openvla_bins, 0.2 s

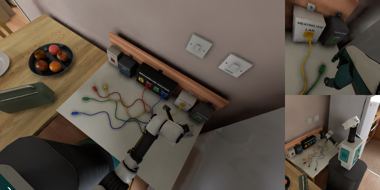R 192 175 727, -8 35 93, 96 -22 17, 32, tips 15 14 124, 15 79 125, 7 43 74, -10 40 66, -21 39 60. Base. Camera 787, 7 -41 -91

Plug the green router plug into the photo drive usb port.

128 128 129 136 138 154 84 128 128 128 128 128 128 128 128 128 128 128 128 128 128 128 128 128 128
